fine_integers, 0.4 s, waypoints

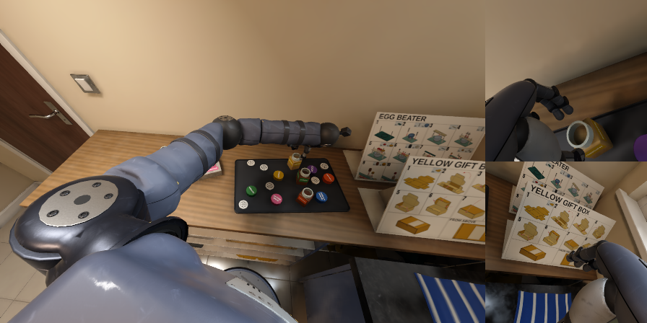R 378 -380 370, 0 0 -100, 100 0 0, 96, tips 15 -12 123, 21 106 124, 4 106 125, -13 107 122, -28 104 102. L 660 107 107, 0 0 -100, -67 -74 0, 46, tips 15 -16 124, 24 -77 125, 6 -78 125, -10 -41 66, -21 -39 59. Base. Head 34 50. Camera 114 43 634, 53 35 -77, 55 -83 0
37804,-38021,37002,22212,22215,-7,9600,1494,-1203,12306,2111,10564,12424,395,10632,12533,-1254,10668,12163,-2815,10436,10223,65964,10684,10683,-29275,11293,-31,4648,1472,-1592,12420,2354,-7726,12549,604,-7756,12501,-981,-4051,6643,-2108,-3872,5943,0,0,0,5850,8793

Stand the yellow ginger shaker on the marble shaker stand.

37813,-38044,36993,22205,22215,1,9600,1492,-1200,12307,2113,10562,12425,393,10631,12533,-1256,10666,12164,-2816,10434,10224,65913,10731,9060,-29276,11293,-41,4673,1454,-1597,12421,2352,-7745,12551,600,-7850,12495,-984,-4057,6647,-2083,-3863,5937,2,0,0,5839,8793
